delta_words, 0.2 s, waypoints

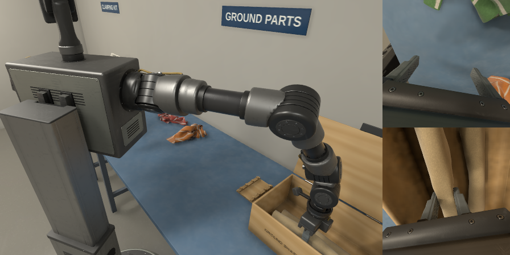R 383 709 499, 0 100 1, 79 0 61, 31. L -396 718 1218, 26 91 -33, 79 0 62, 110. Base. Camera 803, -1 49 87, 100 1 0

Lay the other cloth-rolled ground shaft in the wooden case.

R down 15 away 1 tipaway 0 close 10 L left 1 tipaway 0 B500500500
